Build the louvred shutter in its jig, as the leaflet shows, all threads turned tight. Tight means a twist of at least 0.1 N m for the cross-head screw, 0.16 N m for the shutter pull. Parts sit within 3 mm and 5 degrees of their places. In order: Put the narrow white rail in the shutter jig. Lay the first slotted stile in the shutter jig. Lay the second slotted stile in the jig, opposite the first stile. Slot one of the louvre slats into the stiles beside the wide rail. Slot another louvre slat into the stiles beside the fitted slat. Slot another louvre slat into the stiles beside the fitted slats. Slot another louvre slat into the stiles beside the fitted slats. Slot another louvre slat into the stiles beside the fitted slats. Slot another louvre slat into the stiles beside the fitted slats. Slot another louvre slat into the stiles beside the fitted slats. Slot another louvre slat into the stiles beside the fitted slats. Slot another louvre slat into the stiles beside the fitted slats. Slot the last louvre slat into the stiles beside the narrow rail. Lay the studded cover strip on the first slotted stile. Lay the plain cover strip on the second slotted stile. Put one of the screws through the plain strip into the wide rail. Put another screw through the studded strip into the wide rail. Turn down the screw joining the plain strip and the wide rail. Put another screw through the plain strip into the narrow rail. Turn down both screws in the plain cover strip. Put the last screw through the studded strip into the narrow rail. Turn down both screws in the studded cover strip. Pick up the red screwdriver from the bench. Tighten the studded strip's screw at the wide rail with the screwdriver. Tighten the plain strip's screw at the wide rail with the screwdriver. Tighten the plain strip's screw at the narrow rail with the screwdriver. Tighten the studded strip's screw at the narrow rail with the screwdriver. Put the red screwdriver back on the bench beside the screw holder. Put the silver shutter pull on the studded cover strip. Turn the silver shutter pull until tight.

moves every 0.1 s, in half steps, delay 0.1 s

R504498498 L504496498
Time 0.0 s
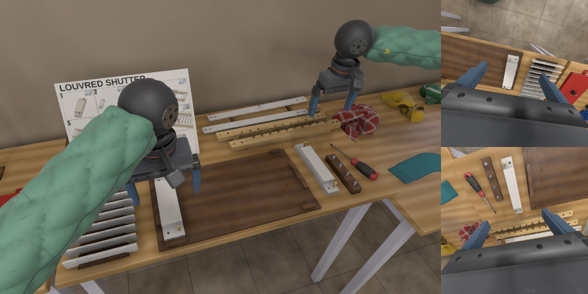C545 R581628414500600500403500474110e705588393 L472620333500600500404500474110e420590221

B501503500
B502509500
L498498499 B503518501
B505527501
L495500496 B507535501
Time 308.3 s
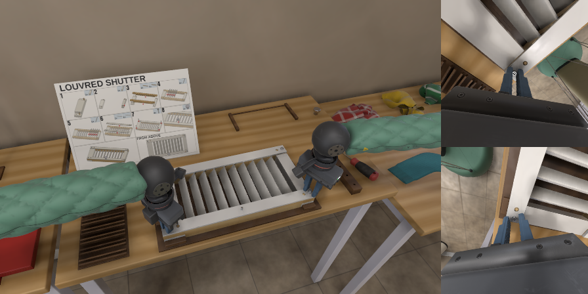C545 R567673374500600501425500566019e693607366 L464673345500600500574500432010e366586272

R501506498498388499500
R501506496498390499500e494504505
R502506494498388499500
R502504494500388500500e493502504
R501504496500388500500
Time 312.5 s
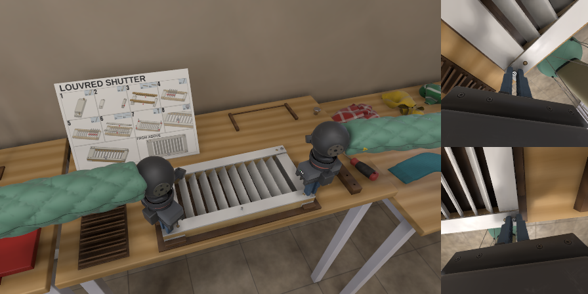C545 R567673374500600500597500526010e692608367 L464673345500600500573500432010e366586272

R499508498500612500500e492504506
R501508498500616500500e497506503
R501508498500616500500e497510503
R501508498500616500500e494508505
R501508498500606500500e494506505
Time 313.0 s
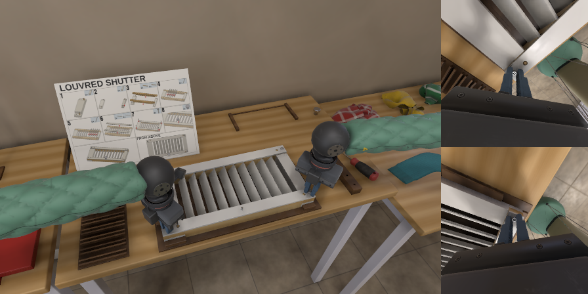C545 R567673374500600500573500431010e693608366 L464673345500600500573500432010e366586272

R501508498500568500500
R501508498500528500500
hold
hold
R501508498500502500510 L499504496500502500510
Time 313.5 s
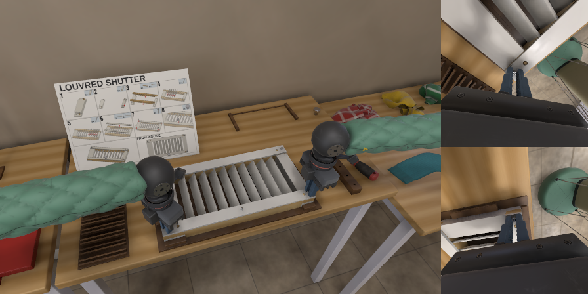C545 R567673374500600500531500405010e693608367 L464673345500600500573500432010e366586272

hold
hold
hold
R501504498 L503500497
R501488498 L503482497
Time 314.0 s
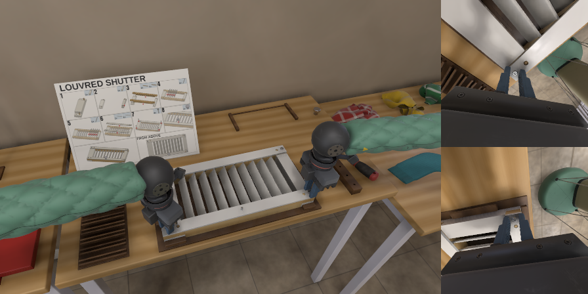C545 R567673374500600500531500405019e693608366 L464673345500600501573500432019e366586272

R502466499500498500500 L502460499500498500508
R511448505500488500500 L499448510500484500500
R525444516500476500500 L497452524500466500514e509476513
R543466531499460502500 L495478540500448500500e514482529
R559490542499446502500 L495500553500436500513e517492540
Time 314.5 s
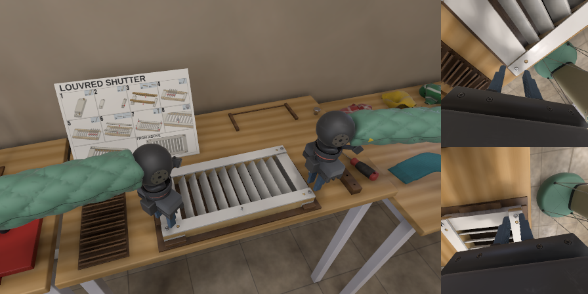C545 R570665376500600500539500408020e695605364 L463665347500600500581500442041e366583271

R565504548499438504500 L494512557500430500500e518500545
R568504551499432502500 L494512557500430500510e518500545
R570500552498430501500 L494510550502436501500e517498541
R571500550498430501500 L493512544502444501507e518502539
R569500549499430502500 L494514536500454500500e516502536
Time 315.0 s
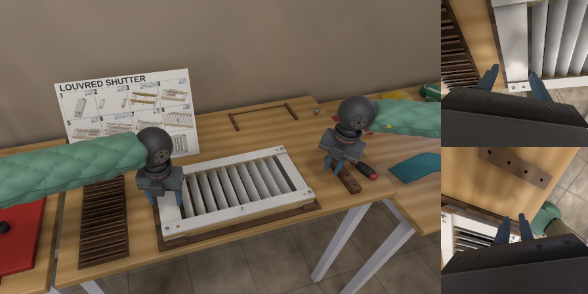C545 R587664389498600497583500444020e708607352 L462667362500600500600500499064e370581280

R571502550500430500500 L494520527500462500500e513510533
R567502549498432499500 L495530515502478501500e511516528
R565502548498434499500 L496542505502490501500
R558500544498440499500 L494536498
R551500538498446499504 L491522495500500500500
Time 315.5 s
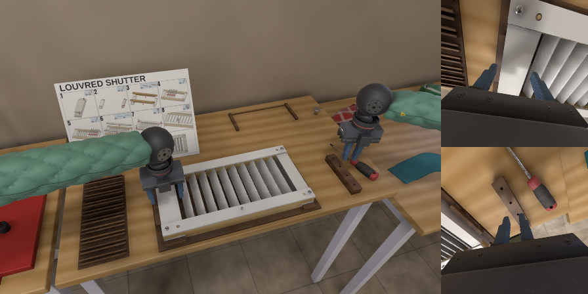C545 R605665403500600494600500503020e715609343 L461674369500600500596500527071e372583286

R545502532500454500500 L488508497
R538508526500462500515 L488500497
R530520517501470498500 L490498499
R519528512501478498507e496500505 L491498502
R509528505 L491498502
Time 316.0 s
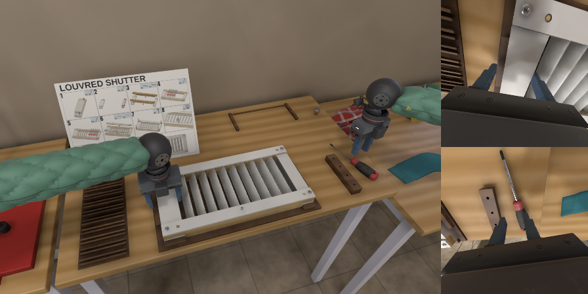C545 R617668411502600494591501542035e718611340 L459677369500600500596500527072e371585285

R502520499
R499512496500500500500
hold
hold
hold
hold
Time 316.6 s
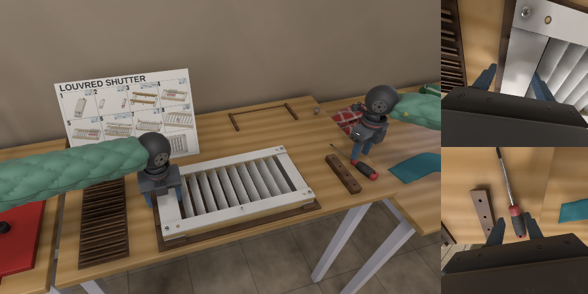C545 R619673412503600494589500546042e718611339 L459677369500600500596500527073e371585284

R499498498
hold
R497498497
hold
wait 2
R501512498500496500500
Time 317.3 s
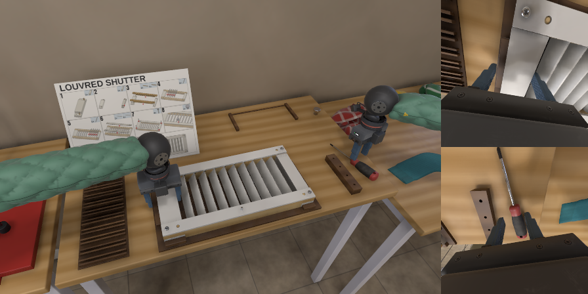C545 R618674412503600494589500546042e718611339 L459677369500600500596500527073e371585284

R502528499500492500497
R504536499
R503534497
R501528496501500498495
R499520496
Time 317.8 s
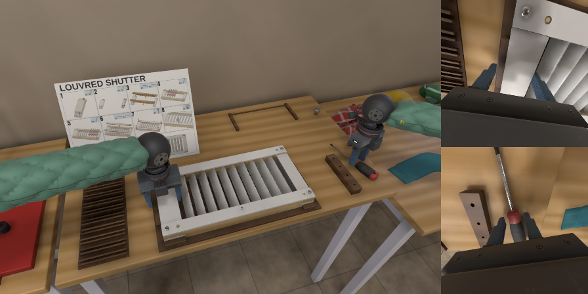C545 R619682412503600494587501549037e718613339 L459677369500600500596500527073e371585284

hold
R499502498
hold
R499496498
hold
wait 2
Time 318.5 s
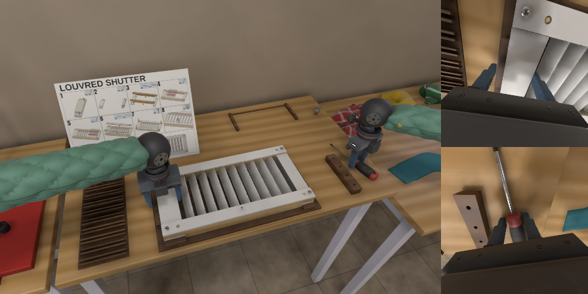C545 R619684412504600494587500549037e718614340 L459677369500600500596499527073e371585284

R499494498
hold
hold
hold
R499496498500500500463
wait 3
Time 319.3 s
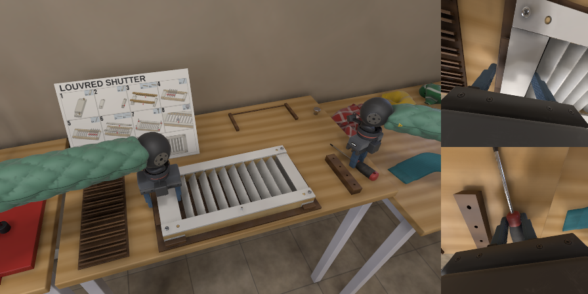C545 R619684412504600494587500549027e718614340 L459677369500600500596499527073e371585284

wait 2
R498486499
R498464499
R492440500500502500500
R480424496498508499500
R462426493495516496500e470478539 L498494499
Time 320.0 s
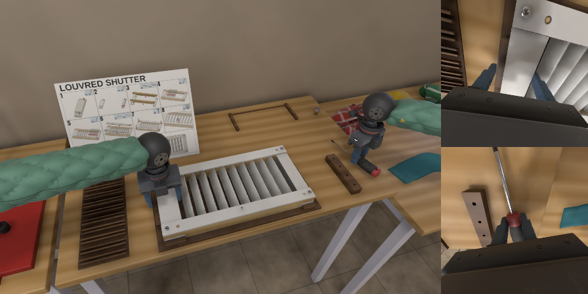C545 R619678412503600494587500549026e718613340 L459677369500600500596500527073e371585284

R444446486491526495500e460478551 L508488500
R433468480487532494500 L513472500499498502500e511484518
R431478478487534496500 L512448495499494502500e510478509
R431478478487534496500 L511434497499480504500e514464510
R432480476486534498500 L513444498497462510500e524462526
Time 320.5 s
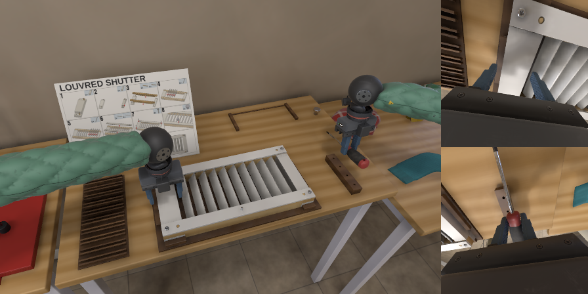C545 R604665409504599484596500527026e709607350 L460672369499600500596501529071e372582285

R429480479486534498500 L516452503494446513497e534460541
R429480479487534500500 L517462505490434514500e540462549
R429480479487534500500 L520466504488430513500e540466549
R427480479487534500500 L520466502486430513500e542470550
R425478478487534502500 L520464502486430511496e539472545
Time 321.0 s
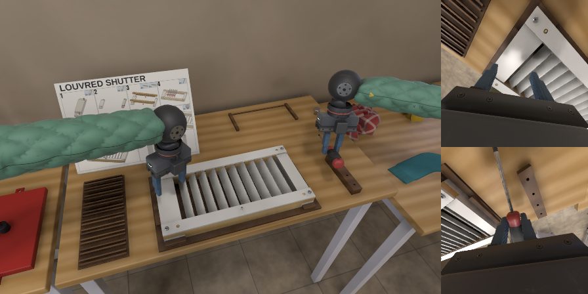C545 R586661404499596471600500495026e699605361 L465660370491599490569513571068e380571293

R427480479487534502500 L523466500485432508500e536478540
R427478479486536504500 L525466501484430506500e532482534
R425480480486536504500 L524466503482428503500e527486529
R425478480488534507500 L526466503483430501497e522490525
R427480481488534507500 L526466503484432499500e517494520
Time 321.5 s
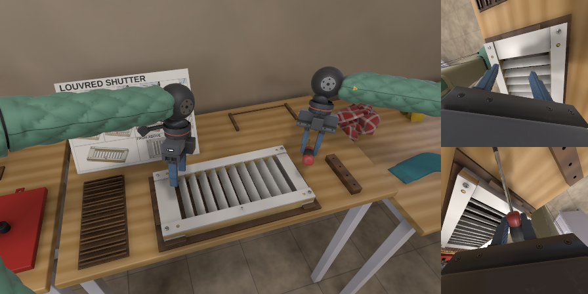C545 R566657399485591462593500463026e690604368 L471651372497596471511529595064e388563300

R425478480488534507500 L528464504482430497500e511496512
R426478482490534507500 L530466505483430493500e505500506
R426478482491534510500 L531466507486430492496e498502499
R428478483491534510500 L529466508486432492500e485524495
R426480482491534510500 L531464509487430488500e472542490
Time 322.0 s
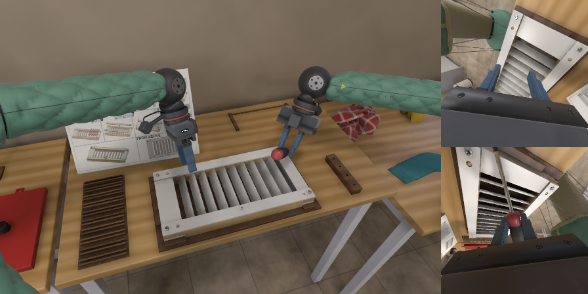C545 R547652395467585460577500436026e684604373 L479643374522590462454544577057e389560299

R423480484491534510500 L530464511487428486500e472534481
R425478484492534512500 L528464512490432485496e471532477
R427478485492536512500 L530464513492430483500e468538474
R429478486494534513500 L529464515495432482500e470526468
R433480487495532511500 L527466516497434482500e478512469
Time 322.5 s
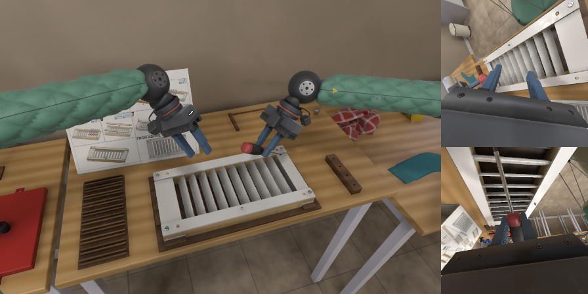C545 R527647391447578467553500415026e678603376 L488634378553582478424558531053e381567291

R443482489495528509500 L523470515498440485500e483512474
R455486491497520510500 L519474514500450487500e486504477
R466488494498516508500e480508513 L515478513501460490497e494494484
R474490495498514506500 L512482510502470492500e499490489
R483492495499510504500 L511486505502476494500
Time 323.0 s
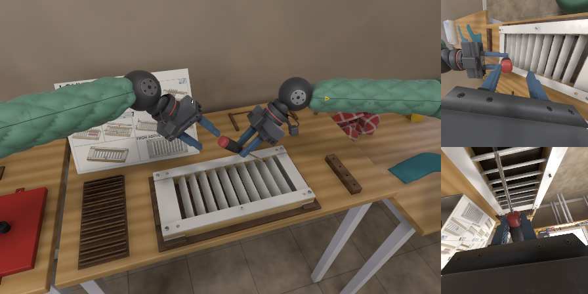C545 R512643389434572477532500405026e673601379 L493627382567574508427568491053e376566282

L509486505502478494500
L506490502501484496500
hold
R501496498
hold
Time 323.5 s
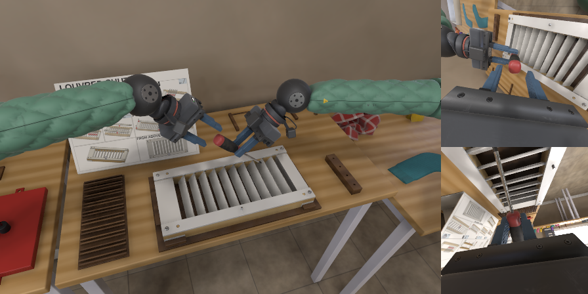C545 R510643388432571480528499404026e672601380 L495625383568571519432571480050e376563278

hold
hold
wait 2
R502498499
R502500499
hold
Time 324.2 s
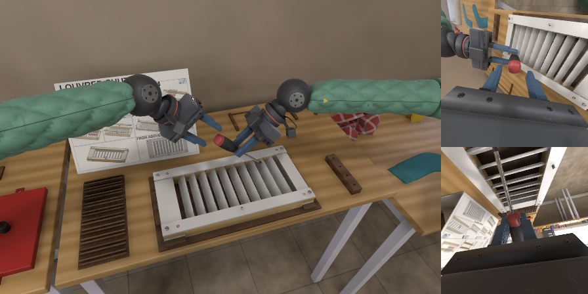C545 R510643388432571480528500404026e672601380 L495625383568571519432571480050e376563278

hold
hold
L516510503
L531522509
L538532511501500498500e523504550
L538534511e523504549
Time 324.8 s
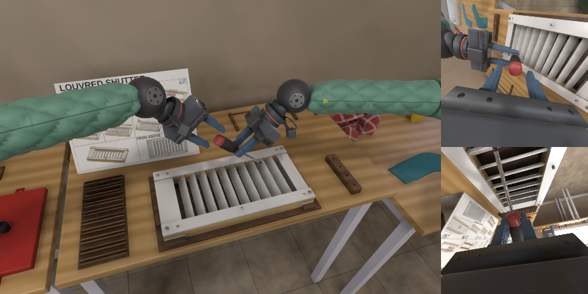C545 R510643388432571480528500404026e672601380 L498627384568571519432571480050e377563282

L538534507500498500500e521508548
L536532506e521512548
L528524504e517510541
L518516501e514512531
L510506501e508510521
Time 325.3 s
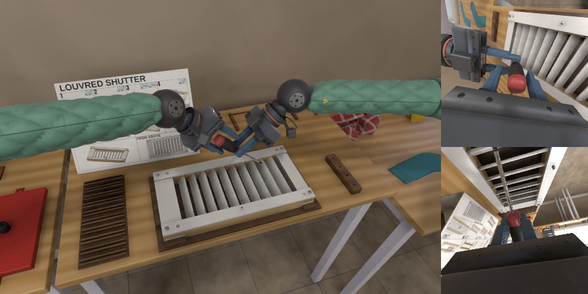C545 R510643388432571480528499404026e672601380 L507637387568570520433571480050e382563291

hold
hold
L499496496500500500460
L499498496500500500460
L499498498500500500460
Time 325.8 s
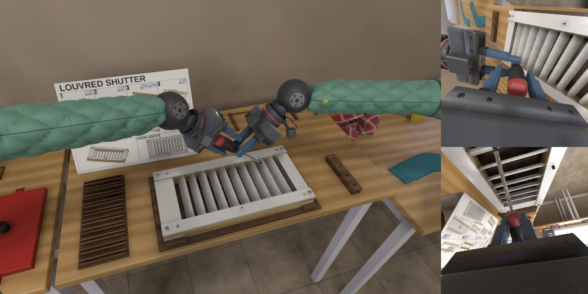C545 R510643388432571480528500404026e672601380 L508638388568570520433571480050e383562292

L501498498500500500460
L502494499500500500471
hold
hold
hold
R499500496502500499517
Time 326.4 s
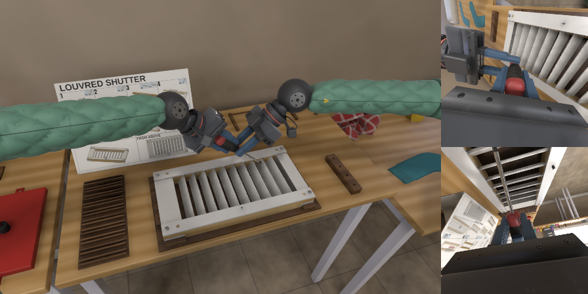C545 R511643388432570480528499404026e673601379 L508638388568571519432571479029e383562292

hold
hold
R499498498500500500500
R508488500
R522474504
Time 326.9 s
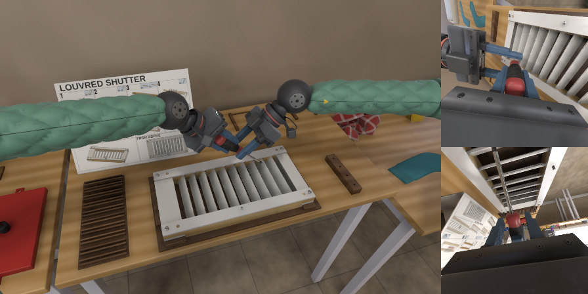C545 R511643388432571480528500404043e673601379 L508638388568570519433571479029e383562292

R545462509501500498500
R566460515502498494500
R586470519503496488500 L496496493501498502500
R600492521505494483500 L486494485500490506500e496498493
R610508522506494479500 L472490473496482513500e498476479
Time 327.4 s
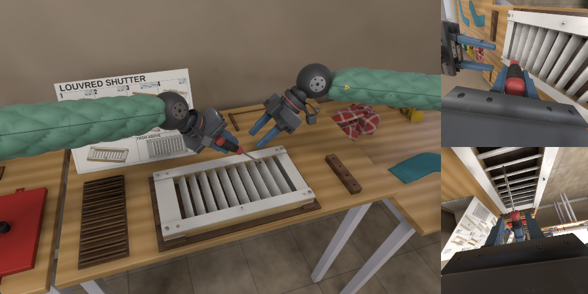C545 R527636393437575480530500405043e682599373 L507638387567571521432570479029e383562292

R608514521507494477500 L461488463492476519500e508446465
R608514521509492478500 L451484454489470522500e511438455
R610514524509492476500 L438482442486462527500e501454448
R608512523509494476500 L430480434481454530500e488478449
R608514523509494476500 L421478429476450531500e481498453
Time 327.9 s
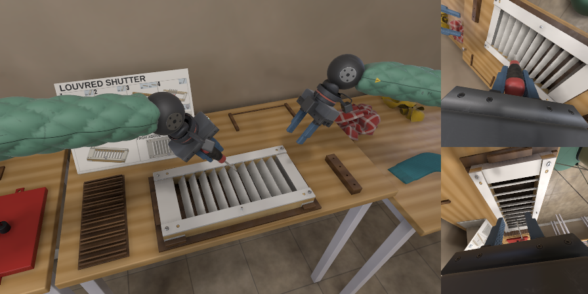C545 R557639399454587483536500407043e697598362 L495634375544585529429553453029e383548278

R609514526509492476500 L418478424473450529500e477512458
R611512526509492476500 L421478423469450526500e488498463
R609512526509492478500 L430480427470454523500e494494471
R610512524511494478500 L438478434472460519500e489506480
R610512524511494476500 L445480440473464515500e491506483
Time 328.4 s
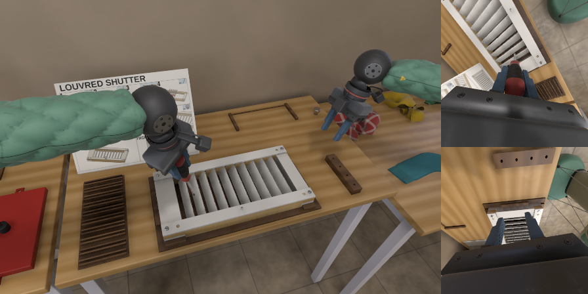C545 R586643406474596488542500409043e708599350 L475629357511598518450521416029e378547264

R607510525511492476500 L451484446476468512500e499496483
R603510524511492478500 L461492455481474509500e496504491
R592508521510494480500 L471504464484480506500e486528504
R580508517509496484500 L478516475489486503500e484534512
R564506515508496486500 L487522488
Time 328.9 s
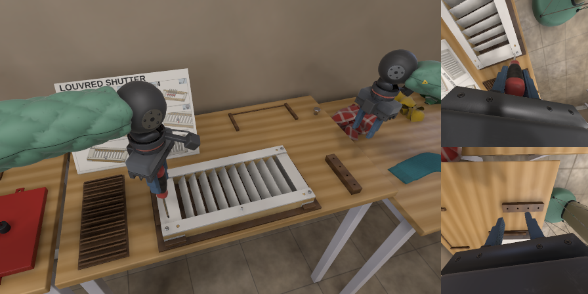C545 R614647412493600496547500412043e717601339 L465628345500600502471502404029e375549258

R550502513505496489500 L495516494
R535500508505498491500
R520498502
hold
hold
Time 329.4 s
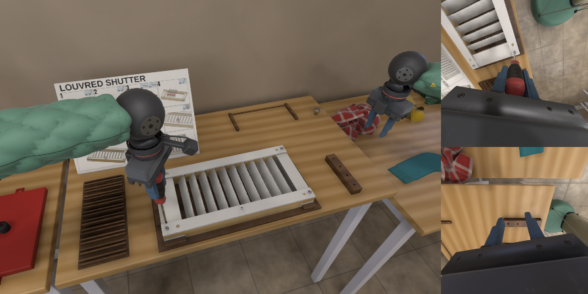C545 R624648415500600500549500413043e721603334 L464631344500600501473500404029e374552258

hold
hold
hold
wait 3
R497496497 L497498497
hold
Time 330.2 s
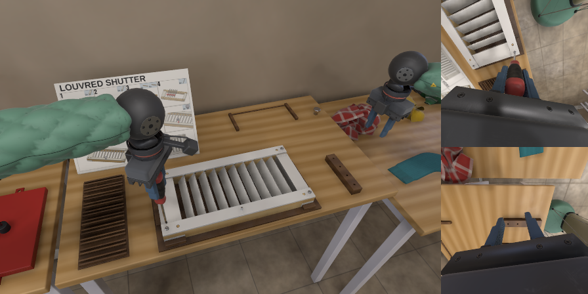C545 R624648415500600500549500413043e721603334 L464631344500600501473501404029e374552258

hold
hold
R499496498 L497510495
L495524494
L495526494
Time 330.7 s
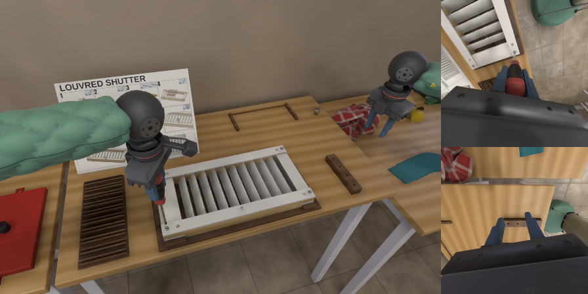C545 R624648415500600500549500413043e721603335 L464633344500600501473501404029e373553258

L495516496
L497512497
L499508498500506500500
L501508498500542500500e499512516
L500508500498584499500e494524519
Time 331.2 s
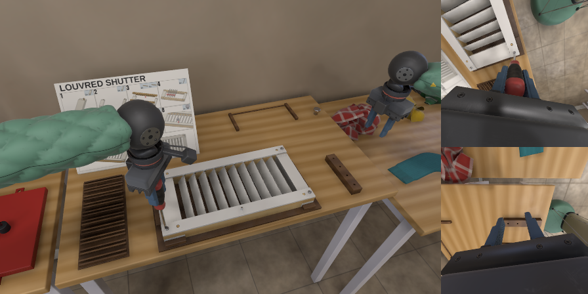C545 R624648415500600500549500413043e721603335 L463636344500600501468501405029e373555259

L498508499499604498500e491530516
L499508498499606498500e489530516
L501508496499608498500e491530518
L501508496498608499500e491530518
L501508496498608499500e492530519
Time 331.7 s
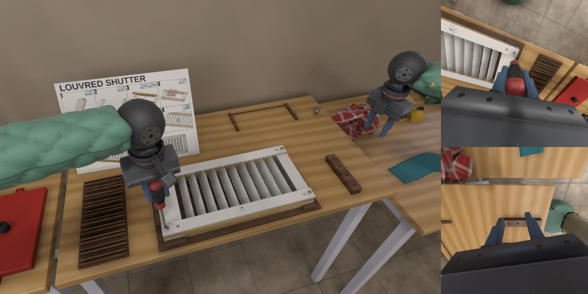C545 R624648415500600500549500413043e721603335 L463636345500600500404500471029e370561261

L501508496498606499500e495526517
L501508496498608499500e495526517
L499508496498608499500e495526517
L500508494496610499500e495524517
L500508494498606499500e497524518
